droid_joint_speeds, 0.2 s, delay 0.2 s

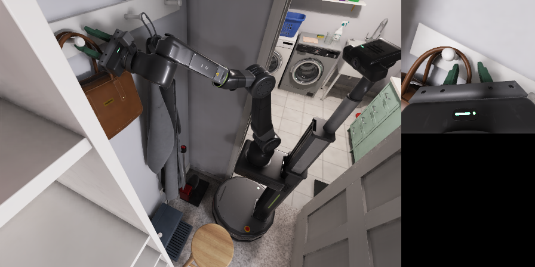R joints -45 31 26 111 -36 22, 643 438 1664, 95 17 26, 1 -85 52, 44. Torso joints 530. Camera 136 782 1865, 27 -63 -73, -90 -43 4

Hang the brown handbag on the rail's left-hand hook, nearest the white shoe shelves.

[-0.33, -0.34, 0.53, -0.50, -0.25, 0.42, 0.60, 0.000]
